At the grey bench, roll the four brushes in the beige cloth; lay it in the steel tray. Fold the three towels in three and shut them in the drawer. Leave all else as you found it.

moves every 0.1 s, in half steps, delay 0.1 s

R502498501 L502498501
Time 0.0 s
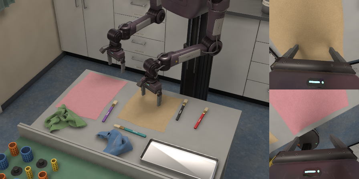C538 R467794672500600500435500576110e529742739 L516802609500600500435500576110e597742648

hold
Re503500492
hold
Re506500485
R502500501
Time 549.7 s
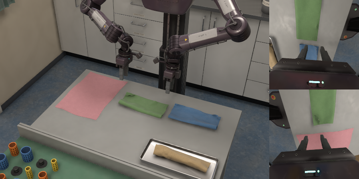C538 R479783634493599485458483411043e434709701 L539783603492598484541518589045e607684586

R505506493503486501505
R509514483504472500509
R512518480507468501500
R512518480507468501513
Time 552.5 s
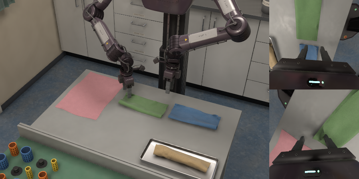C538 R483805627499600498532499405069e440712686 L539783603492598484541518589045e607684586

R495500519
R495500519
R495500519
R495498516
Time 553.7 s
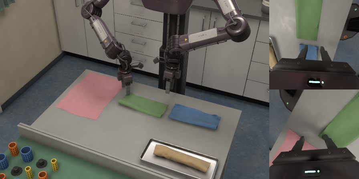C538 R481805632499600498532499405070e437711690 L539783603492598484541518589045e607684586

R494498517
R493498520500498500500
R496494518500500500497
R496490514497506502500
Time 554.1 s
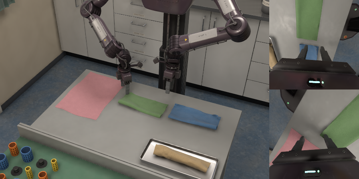C538 R480805635499600498533499406070e435710692 L539783603492598484541518589045e607684586

R497484511494514501493
R497470511492522502500
R498458508490528503491
R498458505490530503500
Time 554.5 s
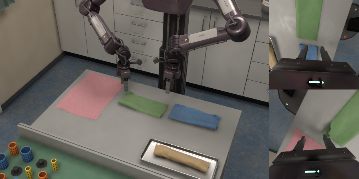C538 R479801637498600495523495403062e433708697 L539783603492598484541518589045e607684586

R501462502491530500497
R501466502493530499500
R502470499495530498496
R501472497496530497500
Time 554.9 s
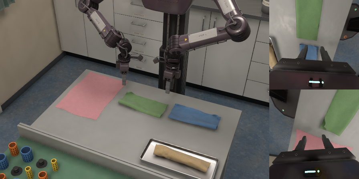C538 R479793638495599489503489401055e432707702 L539783603492598484541518589045e607684586

R499472494495530498496
R499474494495530498500
R501478493494530497497
R500480488494530497500
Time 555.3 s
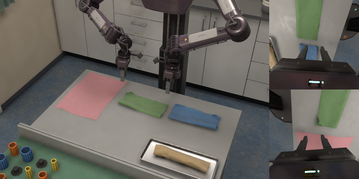C538 R479786636494599486477485404047e432708703 L539783603492598484541518589045e607684586

R500482488495528498500
R502488492497518499500
hold
hold
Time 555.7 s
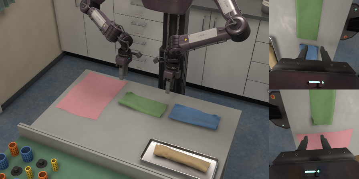C538 R479783634493598484459482411044e434709702 L539783603492598484541518589045e607684586

hold
B500497500
B499490500
B499479500
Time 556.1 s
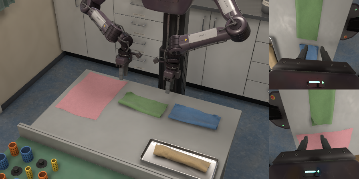C538 R478783634493598484459482411044e434709702 L539783603492598484541518589045e607684586

B498468500
B497458500
B496451500
B496446500
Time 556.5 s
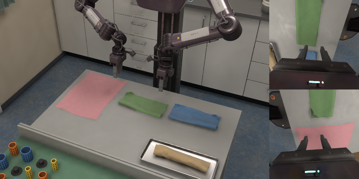C538 R468783640492598484459482411044e422709709 L528783609492598484541518589045e595684592

B496443501
B496442501
B496444500
B496448500
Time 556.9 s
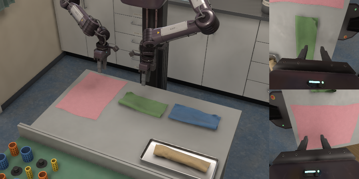C538 R445783652493598484459482411044e401709720 L506783622493598484541518589045e574684605

B497453500
R503498501 B498461500
B498471500
B498481500
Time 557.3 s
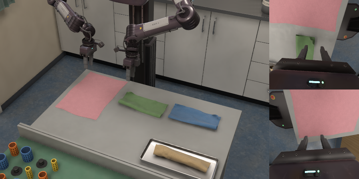C538 R426783663493598484459482411044e382709730 L486783632493598484541518589045e556684615

hold
hold
hold
hold
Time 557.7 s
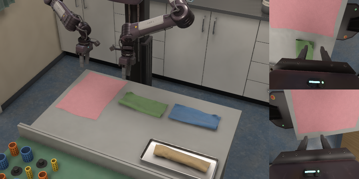C538 R423783665493598484459482411044e378709733 L483783634493598484541518589045e552683617

hold
hold
hold
hold
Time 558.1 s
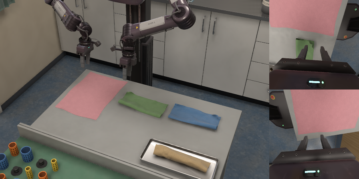C538 R423783664493598484459482411044e378709733 L483783634492598484541518589045e552684617

hold
hold
R501502502 L503502501
R501516502e501516497 L501514502e500516500
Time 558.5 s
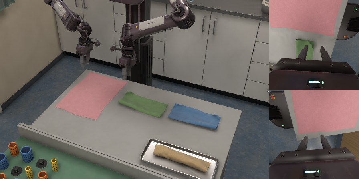C538 R423783665493598484459482411044e378709733 L483783634492598484541518589045e552684617

R501532502e501534497 L499532503e497532499
R501538502e501542497 L501540502e497542499
R500536500e501542497 L500536500e500540500
R501526502e501530497 L501524502e500528500
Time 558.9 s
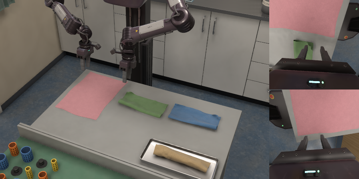C538 R423789665493598484459482411044e378715733 L483789634493598484541518589045e552689617

Re501514497
L501500502
hold
hold
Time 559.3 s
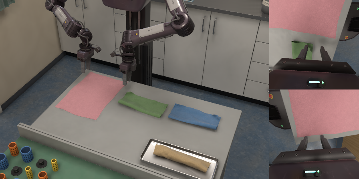C538 R423792665493598484459482411044e378719733 L483792634492598484541518589045e552693617

hold
R507500512503486501500 L496500518501514497500
R513502523505472502497 L493502536502528495497
R513504527505468502500 L491504542502534495500
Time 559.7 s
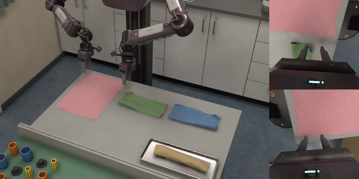C538 R424793666493599485466483408044e378718733 L482793636493599485548517586045e551693617

R512506525505468502500 L490506540503534494500
R513508523505468502500 L491508537503532494500
R512510521505468502500 L492510532503532494500
R511510519505468502500 L495512528502532495500
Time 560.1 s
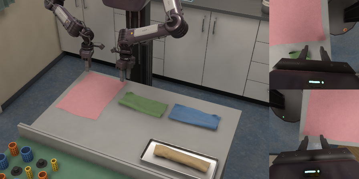C538 R426794671496599488489487401041e377717734 L480794645494599489569512572042e544695616

R510512517507468501497 L496512525503532496497e473498497
R507514517508468502500 L496512523504532495500e473498497
R508514514505468502500 L495514519503532494500
R506514510505472502500 L498516517502528495500
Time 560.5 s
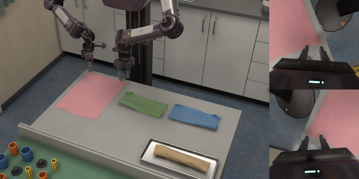C538 R428797675497600492514493401038e376717733 L479797649496600492585507553039e539696616

R503516510505478502500 L499516514503524496500
R504518507504484500500 L500518512503516498500
R506522506503488498500 L499522510503512498500
R505526504503490498500 L499526507503510498500
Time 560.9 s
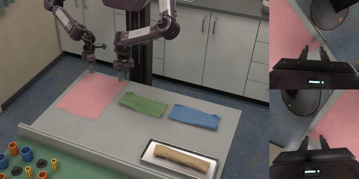C538 R428801676498600495529496405038e377717732 L478801652498600495592504539039e535698616

R503526505502492499500 L501526506502508499500
R502516503 L502516503502504499500
L501504502
R501500502500500500500
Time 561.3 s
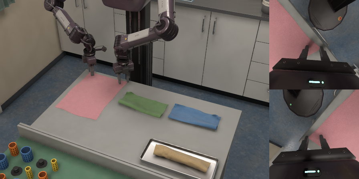C538 R429806677499600497534497406038e377718732 L478806653499600497594502534039e533700617

hold
hold
L503502501
R500502500 L503504501
L501504502
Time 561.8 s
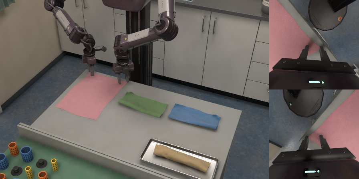C538 R429806677499600497534497406038e377718732 L478806653499600497594502534039e533700617

L501504502
R503502501 L501506502
hold
R501504502 L503504501
R501504502500500500496 L501504502499500503495
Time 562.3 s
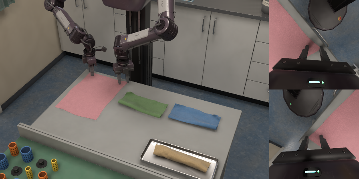C538 R429806677499600497534497406038e377718731 L478806653499600497594502534039e533700618

R502502499 L500504500
R502502499500500500490 L499504498500500500490
R502502499500500500490 L497504499500500500490
R503502496500500500497 L497502499
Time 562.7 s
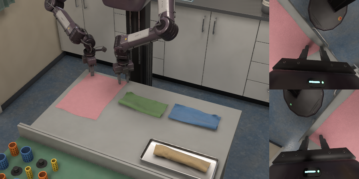C538 R429806677499600497534498406030e377718731 L478806653499600497594502534039e533700618

R503504496 L497502499
R503504496498500501495 L497504499
L497504499
R503502498499500498490 L497504499498500501490
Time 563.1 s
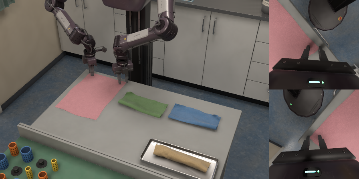C538 R429806676498600497534498406028e378719730 L477806653499600497594502534029e532700618

R503502496499500498497 L496502497498500501490
R503504496500500500491 L496504497
R503504496500502500491 L497504499
R503504496500502500495 L497502499501500502494
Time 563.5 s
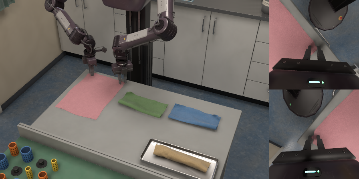C538 R429806675499600497535498406018e378719730 L476806652499600496594502534019e531700618

hold
R502502499498500501490 L497504499500498500497
R503502498 L497504499
R503502498500500500490 L497504499500500500497
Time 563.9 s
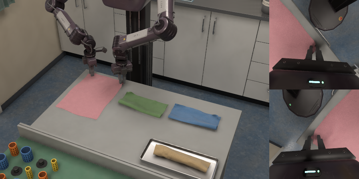C538 R430806674499600497534498406020e378719729 L476806652499600497594502534011e531700618

R501504497500500500495 L497502499
R501504497 L497504499498500501497
R502502499500500500497 L496504500
R501502497 L497504499
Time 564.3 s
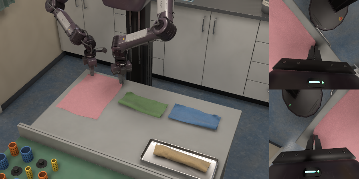C538 R430806674499600497534497406006e379719729 L475806652499600497594502534002e531700618

R501504497 L497504499
R503504496 L497502499
hold
L500504500
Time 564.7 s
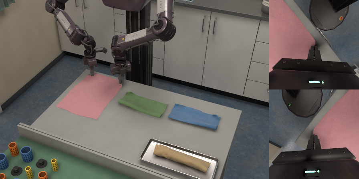C538 R430806673499600497534497406002e379720728 L474806652499600496594502534002e530700618

hold
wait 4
R500486500503510501500 L499486498503490501500
R498468497504522500500 L498468497504478500500
R498460492503524498500e499494478 L498460492505476497500
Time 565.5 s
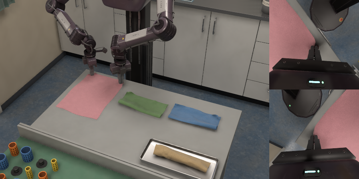C538 R430804673499600498529498404002e379720728 L474804651499600498592502539002e531700618

R498462492503524498500e491486468 L498462492505476497500
R496466493504524500500e490484466 L495466491506476499500
R498480497504514500500e496492477
Re499496489 L500494500500496500500
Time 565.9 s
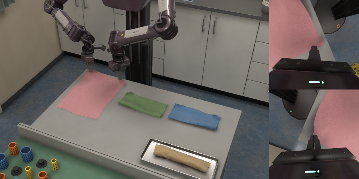C538 R429797671500600501512501401002e378718723 L473797649500600502584499555000e533698616

hold
R501500502
R501498502 L501498502500500500510
L502500503498504501500
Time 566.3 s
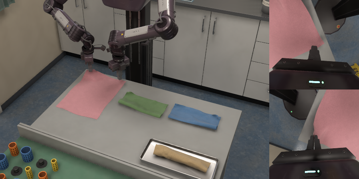C538 R429797671500600502512502401002e378717721 L473796649500600502583499555000e533697616

L504502507498508501519
L506504510498512501500
L504504511497512502523
L504506511497512502500
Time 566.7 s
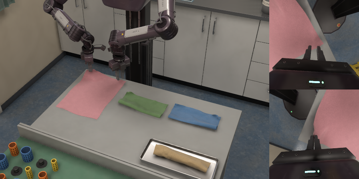C538 R429796671500600502512502401002e378717721 L473797651500600500587500550026e533697616

L503508510497512499509
L503510510497510499500
L505512509497510502506
L504514507497510502500
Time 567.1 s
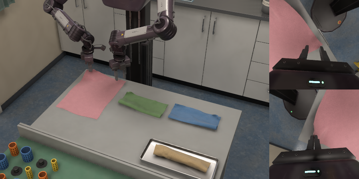C538 R429796671500600502512502401002e378717721 L474799652499600498591501542044e531698617

L504516507498510501500
L504524507500510500500
L502530508500508500500
L501520506
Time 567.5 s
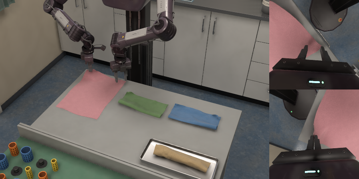C538 R429796671500600502512502401002e378717721 L474803654499600497593502536044e531700618

hold
L503500501
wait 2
L501502502
L501504502
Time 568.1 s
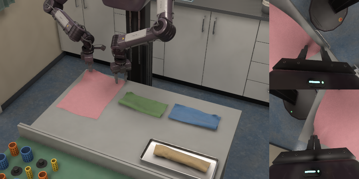C538 R429796671500600502512502401002e378717721 L474806654499600497594502534044e530701618

L503504501
L502504499
L502506499
hold
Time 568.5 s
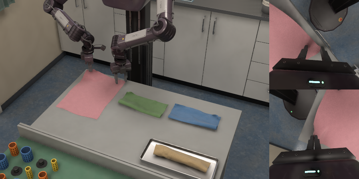C538 R429796671500600502512502401002e378717721 L474806654499600497594502534045e530701619

hold
L502504499498500501496
L500504500
L500504500498500501492
L497504499
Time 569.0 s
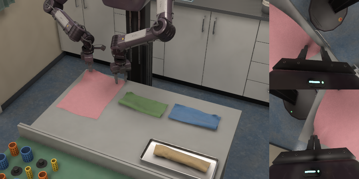C538 R429796671500600502512502401002e378717721 L474806654499600497594502534045e530702619

L497504499499500503495
L497504499
L497504499498500501497
L496504497
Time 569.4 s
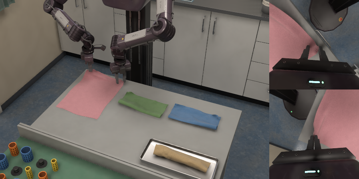C538 R429796671500600502512502401002e378717721 L474806654499600497594502534032e530702619

L496504497501500502496
hold
L497504499498498501496
L497504499
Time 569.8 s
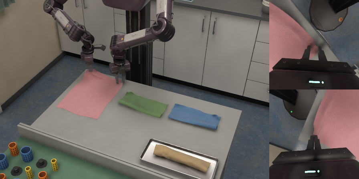C538 R429796671500600502512502401002e378717721 L473806654499600497594502534026e529702619

L497504499498500501496
L496504500
L497504499501500502496
L497504499
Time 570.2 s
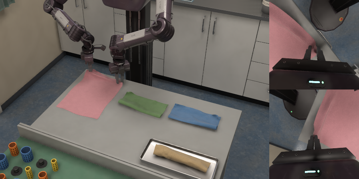C538 R429796671500600502512502401002e378717721 L472806653499600497594502534018e528702619

L496504497500500500496
hold
L497504499498500501497
L497504499
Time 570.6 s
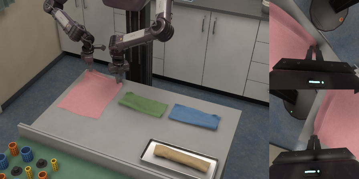C538 R429796671500600502512502401002e378717721 L472806653499600497594502534011e528702619

L497502499500498500497
hold
L497504499
hold
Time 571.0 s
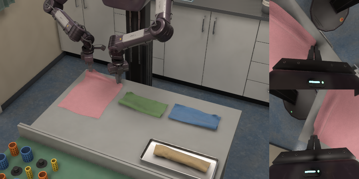C538 R429796671500600502512502401002e378717721 L471806653499600497594502534003e527702619

L497504499
hold
hold
hold
